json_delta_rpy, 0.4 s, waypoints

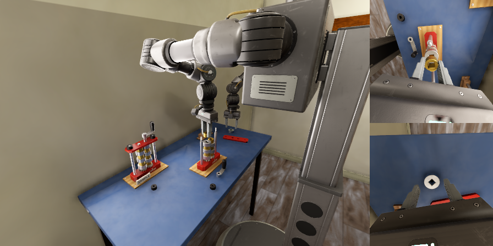R 429 -402 47, 0 0 -100, -98 -20 0, 61. L 342 63 193, 0 0 -100, 95 -31 0, 30. Base. Camera -82 706 553, 61 -70 -37, -76 -64 -5

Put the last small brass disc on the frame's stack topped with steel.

{"right": {"position": {"x": -1.1, "y": -0.2, "z": -25.0}}, "left": {"position": {"x": -0.2, "y": -1.3, "z": -23.7}, "grip": 0.18}, "base": {"forward": -0.1, "left": 0.0, "turn_left": 0.0}}
